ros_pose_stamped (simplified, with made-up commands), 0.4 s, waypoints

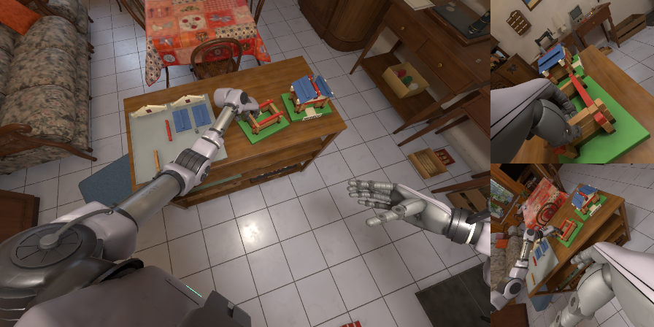R 399 -174 428, -50 80 -33, 77 24 -59, 96, tips 15 -12 123, 26 105 124, 5 106 125, -16 106 122, -40 102 103. L 686 264 102, 6 -4 -100, -84 53 -7, 10, tips 15 -35 124, 22 -60 125, 5 -59 126, -12 -43 56, -28 -40 50. Base. Head 30 69. Camera 209 28 838, 32 18 -93, 50 -87 0
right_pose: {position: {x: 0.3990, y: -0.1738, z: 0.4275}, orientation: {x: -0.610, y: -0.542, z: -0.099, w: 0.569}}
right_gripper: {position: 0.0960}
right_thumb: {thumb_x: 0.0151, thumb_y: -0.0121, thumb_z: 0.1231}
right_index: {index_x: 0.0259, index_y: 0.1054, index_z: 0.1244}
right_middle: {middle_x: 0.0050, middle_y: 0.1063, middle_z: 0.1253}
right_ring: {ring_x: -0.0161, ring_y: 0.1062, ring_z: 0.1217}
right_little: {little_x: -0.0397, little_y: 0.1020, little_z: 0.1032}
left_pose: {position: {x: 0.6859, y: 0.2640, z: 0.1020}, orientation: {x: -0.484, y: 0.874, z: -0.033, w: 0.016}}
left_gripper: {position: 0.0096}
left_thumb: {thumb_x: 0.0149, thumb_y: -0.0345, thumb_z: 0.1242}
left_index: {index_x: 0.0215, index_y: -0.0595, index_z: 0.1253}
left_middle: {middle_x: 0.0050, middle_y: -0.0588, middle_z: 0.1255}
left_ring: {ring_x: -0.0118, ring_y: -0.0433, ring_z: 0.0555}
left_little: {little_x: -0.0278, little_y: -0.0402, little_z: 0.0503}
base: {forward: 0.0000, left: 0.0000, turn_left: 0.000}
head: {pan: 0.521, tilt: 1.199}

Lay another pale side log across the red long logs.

right_pose: {position: {x: 0.3986, y: -0.1739, z: 0.4274}, orientation: {x: -0.610, y: -0.542, z: -0.099, w: 0.569}}
right_thumb: {thumb_x: 0.0150, thumb_y: -0.0120, thumb_z: 0.1231}
right_ring: {ring_x: -0.0161, ring_y: 0.1062, ring_z: 0.1218}
left_pose: {position: {x: 0.6857, y: 0.2642, z: 0.1006}, orientation: {x: -0.484, y: 0.874, z: -0.032, w: 0.016}}
left_gripper: {position: 0.0147}
left_thumb: {thumb_x: 0.0148, thumb_y: -0.0316, thumb_z: 0.1242}
left_index: {index_x: 0.0217, index_y: -0.0629, index_z: 0.1254}
left_middle: {middle_x: 0.0050, middle_y: -0.0621, middle_z: 0.1256}
left_ring: {ring_x: -0.0117, ring_y: -0.0428, ring_z: 0.0559}
left_little: {little_x: -0.0276, little_y: -0.0403, little_z: 0.0503}
base: {forward: 0.0001, left: 0.0000, turn_left: 0.000}
